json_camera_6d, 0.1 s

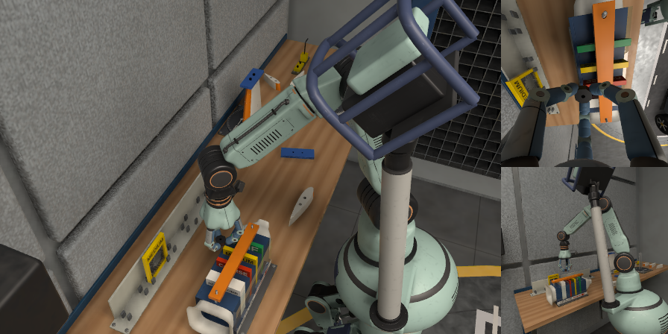R -73 182 1183, -1 72 69, 49 61 -63, 21, tips 0 -19 146, 15 8 146, -16 9 146. Base. Camera 1148, 0 -72 -69
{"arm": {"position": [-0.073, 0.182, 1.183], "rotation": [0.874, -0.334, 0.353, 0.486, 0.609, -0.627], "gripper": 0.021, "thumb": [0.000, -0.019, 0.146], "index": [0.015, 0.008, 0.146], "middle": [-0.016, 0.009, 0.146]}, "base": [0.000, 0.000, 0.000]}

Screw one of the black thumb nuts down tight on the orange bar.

{"arm": {"position": [-0.075, 0.217, 1.146], "rotation": [0.787, -0.421, 0.451, 0.617, 0.545, -0.569], "gripper": 0.006, "thumb": [0.000, -0.001, 0.137], "index": [-0.007, -0.005, 0.132], "middle": [0.006, -0.004, 0.132]}, "base": [0.000, 0.000, 0.000]}
